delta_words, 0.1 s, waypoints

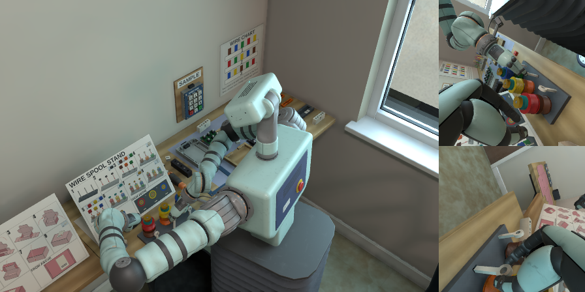R -170 1368 1100, -27 93 26, -70 0 -72, 8, tips 13 24 104, 13 52 106, 6 38 53. L -305 1264 973, -27 93 26, -70 0 -72, 1, tips 12 -29 104, 13 -49 105, 5 -36 63. Base. Camera 1441, 0 67 74, 100 0 0

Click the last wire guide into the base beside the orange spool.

R left 3 down 6 near 2 tipaway 0 close 8t501511497i501489497m500500500 L right 0 open 1t500499500i499500500m500500500 B501501500
